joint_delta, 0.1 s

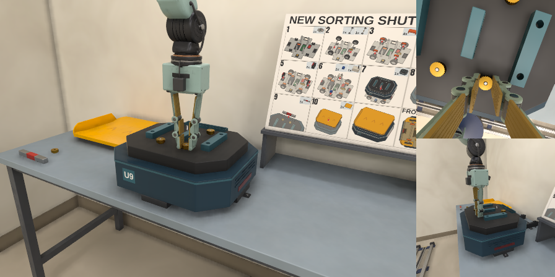R joints 4 39 106 0 35 168, 778 -52 188, 0 0 -100, 14 -99 0, 26. Torso joints 167. Base. Camera 52 -495 510, 84 42 -34, 46 -89 3

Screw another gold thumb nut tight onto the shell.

R500500500500500500515
